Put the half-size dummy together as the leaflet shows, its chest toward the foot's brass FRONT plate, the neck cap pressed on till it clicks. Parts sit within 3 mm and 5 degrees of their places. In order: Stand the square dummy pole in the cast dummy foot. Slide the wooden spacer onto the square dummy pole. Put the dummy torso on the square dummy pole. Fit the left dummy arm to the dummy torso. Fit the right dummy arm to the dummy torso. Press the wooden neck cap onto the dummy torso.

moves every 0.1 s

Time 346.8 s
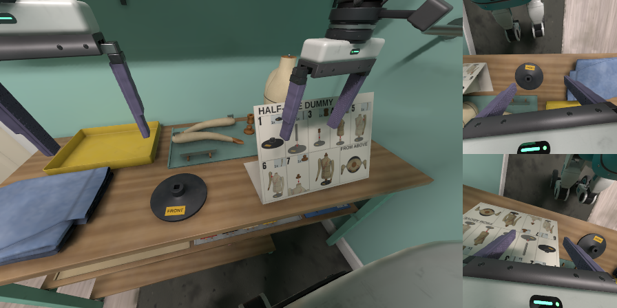C541 R546551327500600500406500465128e605487280 L444541304500600500406500465128e403486243 E479541

hold
E490497
E465489
E435480
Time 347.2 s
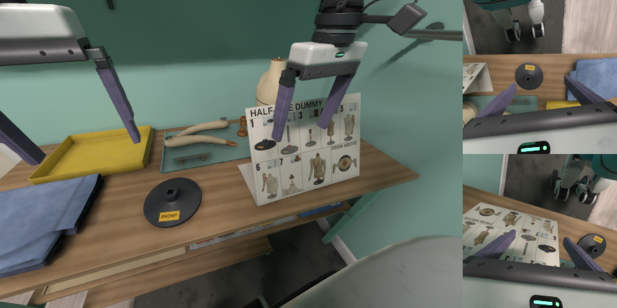C540 R538551330500600500409500458128e600487288 L439541299500600500409500458128e402487235 E475540

E413473
E411472
E432479
hold
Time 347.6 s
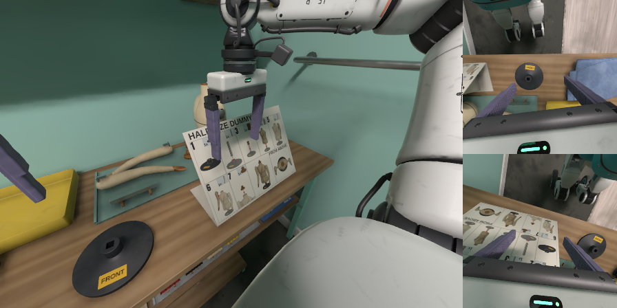C534 R504553336500600500428500431128e576489316 L419544275500600500427500431128e405489202 E456534

hold
hold
hold
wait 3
R500498500 L500498500
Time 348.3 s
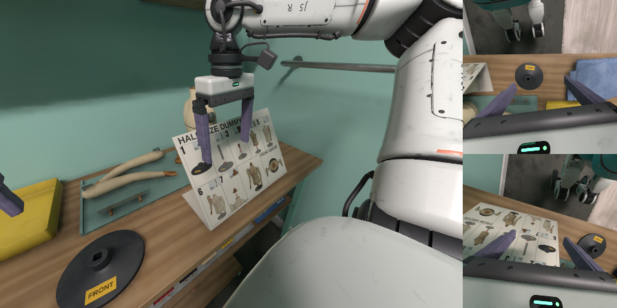C533 R498554336500600500432500427128e571490320 L417544270500600500431500427128e407489197 E453533

R500494500e500494500 L500494500e500494500
R500487500e500486500 L500487500e500486500
R500481500e500480500 L500480500e500480500
R500476500e500478499 L500476500e501478500
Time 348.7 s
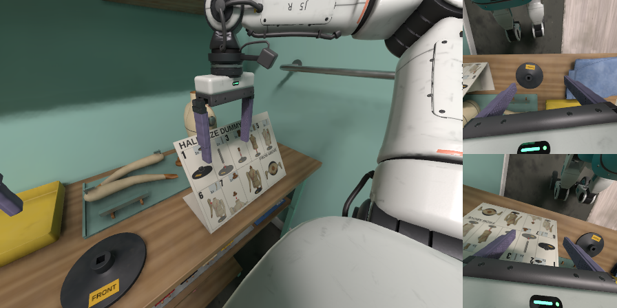C533 R498553336500600500432500427128e571488320 L417544270500600500431500427128e407488197 E453533

R500474500e499478499 L500475500e501478501
R500477500e500479500 L500478500e500480500
R500479500e500479500 L500479500e500480500
R500480500e500480500 L500479500e500480500
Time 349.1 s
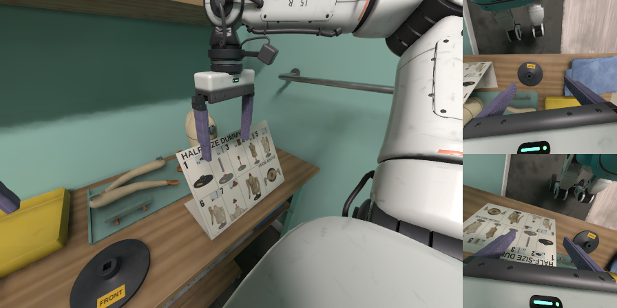C533 R498552336500600500432500427128e571488319 L417542270500600500431500427128e407488197 E453533

R500480500e500480500 L500479500e500480500
R500480500e500480500 L500481500e500480500
R500481500e500480500 L500482500e500480500
R500481500e500480500 L500481500e500480500
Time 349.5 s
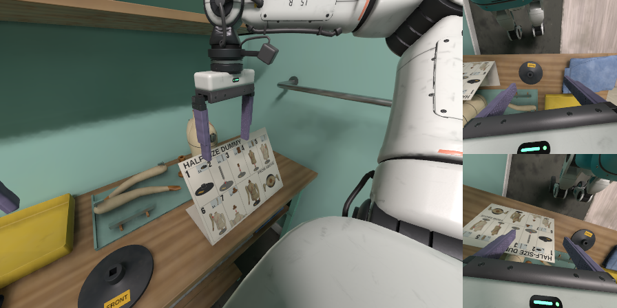C533 R498552336500600500432500427128e571489319 L417542270500600500431500427128e407489197 E453533

R500481500e500480500 L500480500e500480500
R500481500e500480501 L500481500e500480500
R500484500e500481501 L500484500e499481500
R500490500e501486502 L500490500e498486499
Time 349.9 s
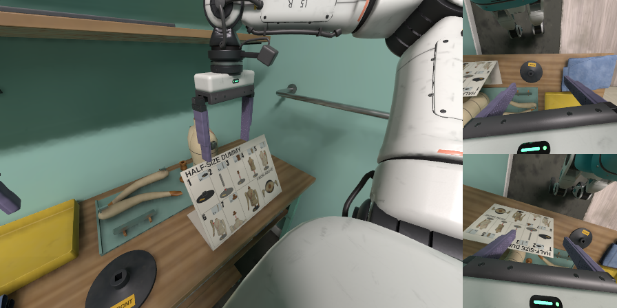C533 R498552336500600500432500427128e571488319 L417543270500600500431500427128e407488197 E453533

hold
hold
L500500500
hold
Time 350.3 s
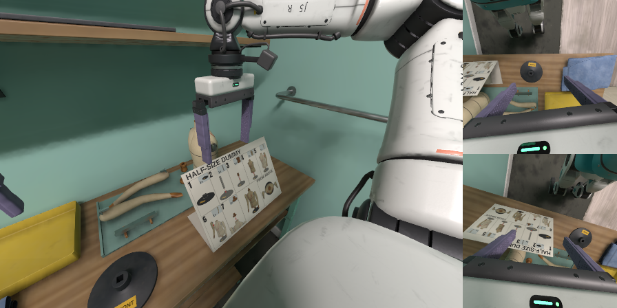C533 R498554336500600500432500427128e571490320 L417544270500600500431500427128e407489197 E453533

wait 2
R501500501500501500500
R502499502500504501500
R504498503500507501500
R507498504500509501500
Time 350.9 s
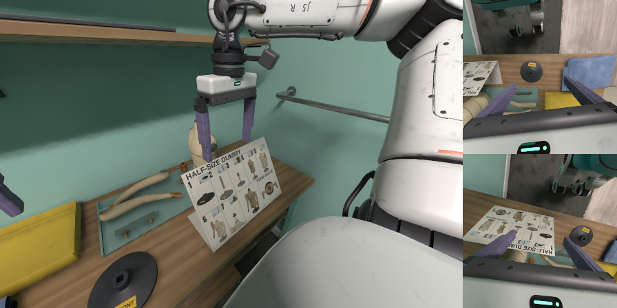C533 R499553336499600500428499431128e573490320 L417544270500600500431500427128e407489197 E453533

R509497505500512502500
R511497506499515502500
R513497507499518502500
R514497507499520503500e516505494
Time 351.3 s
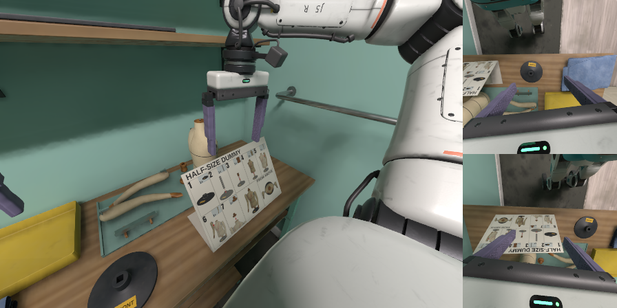C533 R504552339496600499414496449128e578492318 L417544270500600500431500427128e407489197 E453533

R515497507498522504500e518506493
R516498507497525504500
R517499507496527504500
R517501506495528504500
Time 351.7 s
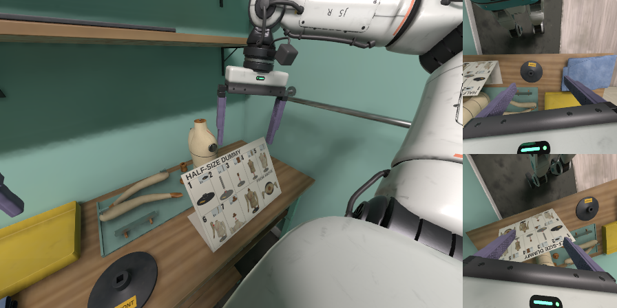C533 R510551342490599498403489479128e587497316 L417544270500600500431500427128e407489197 E453533

R516502505493529504500
R515503504492530504500
R514504503491531504500e519521497
R512506501489532504500e518524499
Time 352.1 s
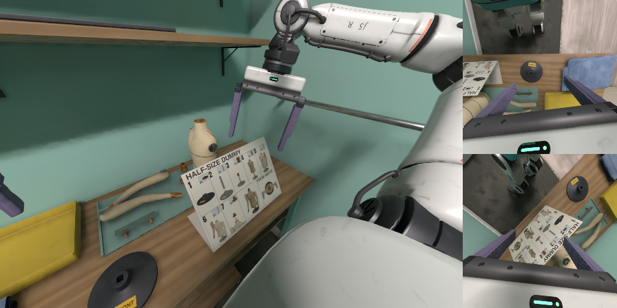C533 R517553344479598493407483531128e595505314 L417544270500600500431500427128e407489197 E453533

R509508500488532504500e516525500
R506510498486532504500e514526501
R503511496485531503500e511527503
R500511495483530501500e508527505
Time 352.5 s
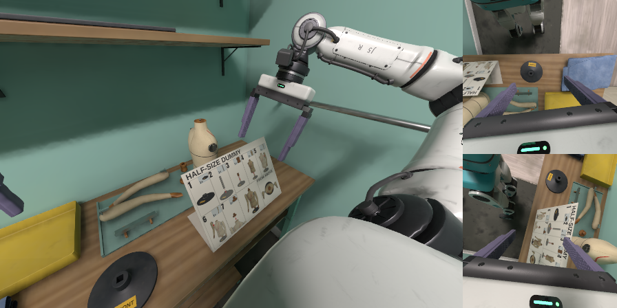C533 R520557343468594486434489574128e602517314 L417544270500600500431500427128e407489197 E453533

R497511494482529500500e504527507
R493510493482528499500e501528509
R489510491481527498500e498528511
R486509489481526496500e495527513
